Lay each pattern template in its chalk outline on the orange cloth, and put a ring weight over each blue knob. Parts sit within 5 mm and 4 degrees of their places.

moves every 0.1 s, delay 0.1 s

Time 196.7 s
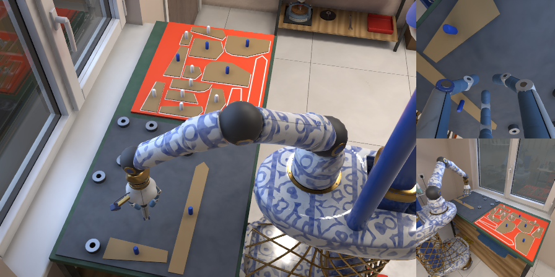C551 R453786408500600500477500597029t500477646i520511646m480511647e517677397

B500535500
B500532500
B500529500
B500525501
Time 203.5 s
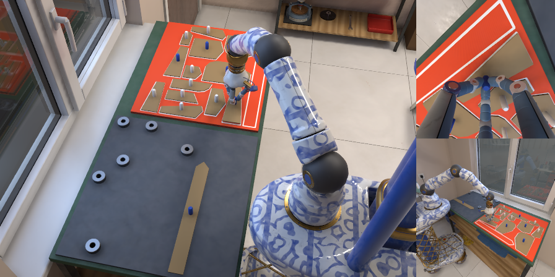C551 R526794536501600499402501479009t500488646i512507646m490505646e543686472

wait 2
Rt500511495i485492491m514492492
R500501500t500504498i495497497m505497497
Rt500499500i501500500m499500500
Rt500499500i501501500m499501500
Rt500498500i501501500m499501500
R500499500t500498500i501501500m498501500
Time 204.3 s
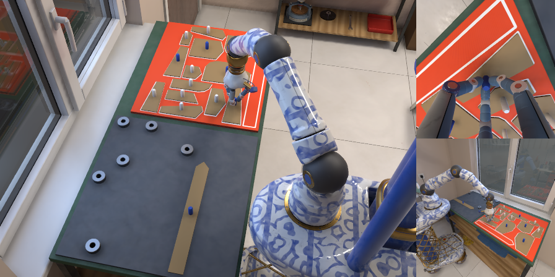C551 R526795536501600500402501479013t500486646i514508646m488506646e543686473

R500492500t500494500i505503500m494504500
R500486499t500493500i506504500m492505500
R498482495i505503500m494504500
R496482489500499500500t500497500
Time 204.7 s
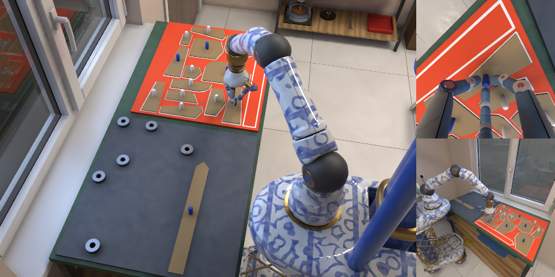C551 R526791536501600500402501479025t500479646i518511646m482510646e543683471

R492486477500497500500
R489492464500496499500
R484496451499496499500
R481498442499495500500
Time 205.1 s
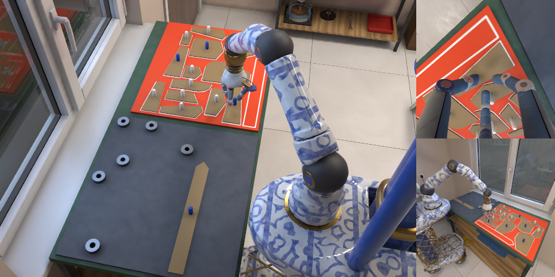C551 R522786524501600500403502475029t500477646i520512646m480511646e541673462

R480499438499494500500
R480499438500494500500
R479499438500494500500
R479499437499494500500
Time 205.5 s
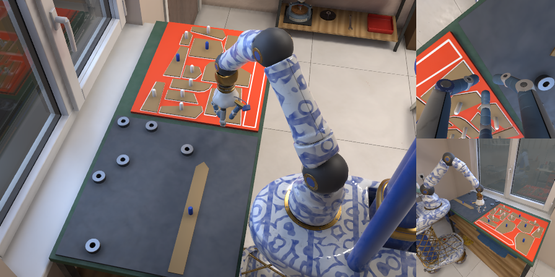C551 R515786502501600501405501468029t500477646i520512646m480511646e539665452

R479499438499494500500
R480500439499495500500
R480500438499494500500
R480500438499494500500
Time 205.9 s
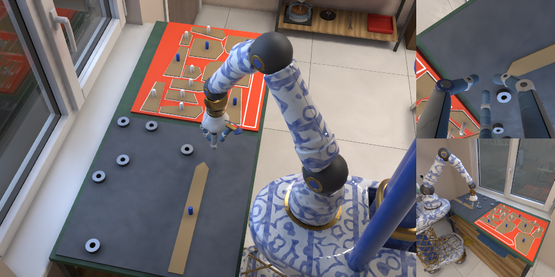C551 R505786472501600501409501460029t500477646i520512646m480511646e535657435

R479499438499494500500e490493467
R479500437499494500500
R479500438499494500500
R480500440500495500500
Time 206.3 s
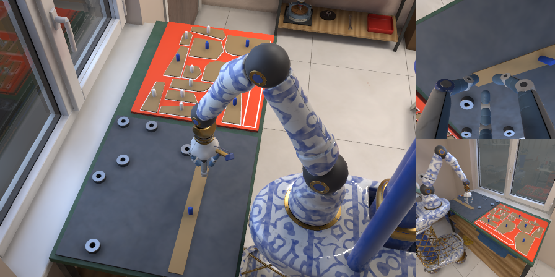C551 R496786445501600500413501451029t500477646i520512646m480511646e531655421

R481500444500495500500
R484500451499495500500
R488500463499496501500
R492500476499498501500
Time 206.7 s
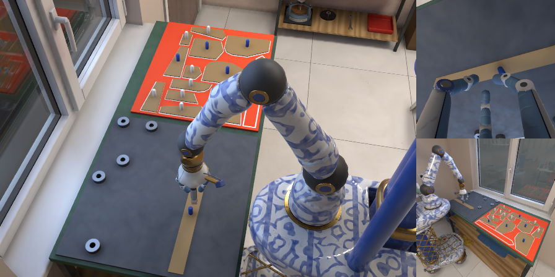C551 R488786423501600501416501445029t500477646i520512646m480511646e529655410

R496500488499499500500
hold
hold
hold
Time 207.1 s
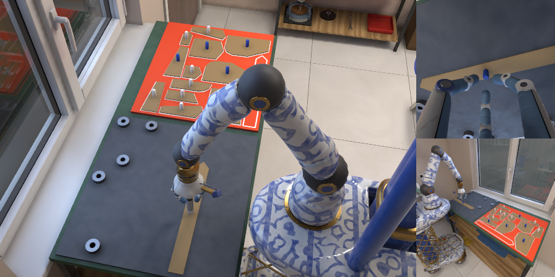C551 R487786418500600500417500444029t500477646i520512646m480511646e528655409

hold
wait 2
R500500501
hold
hold
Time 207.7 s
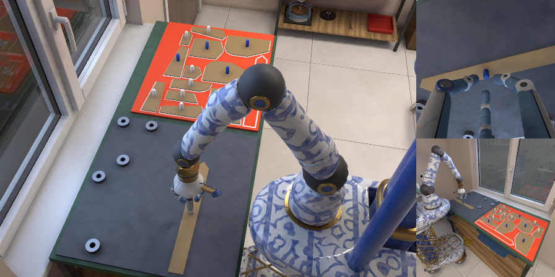C551 R487786419500600500417500444029t500477646i520512646m480511646e528655409

hold
R500509501t500504500i496498500m504498500
R500519501
R500521501t500504500i496498500m504498500
R500517500t500504500i496498500m504497500
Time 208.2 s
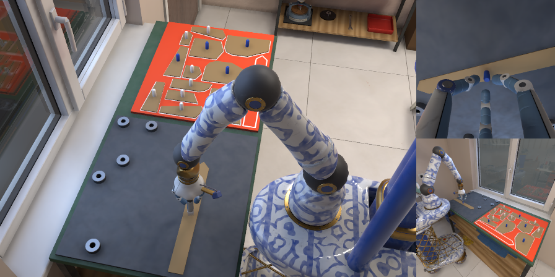C551 R487792419501600500417500444023t500481646i517510646m483510647e523659411

R500511500t500504500i496498500m504497500
R500507500t500504500i496497500m504497500
Rt500504500i496497500m504498500
Rt500504500i496497500m505498500
